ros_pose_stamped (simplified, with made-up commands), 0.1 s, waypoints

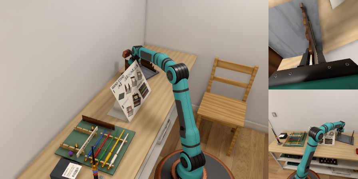R 794 -525 847, 30 -11 -95, 34 94 -1, 22. Camera -17 1121 2004, 34 -72 -60, -90 -44 2
pose: {position: {x: 0.7938, y: -0.5251, z: 0.8472}, orientation: {x: 0.169, y: 0.972, z: -0.031, w: 0.158}}
gripper: {position: 0.0217}

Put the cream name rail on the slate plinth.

pose: {position: {x: 0.7871, y: -0.5229, z: 0.8679}, orientation: {x: 0.165, y: 0.974, z: -0.028, w: 0.152}}
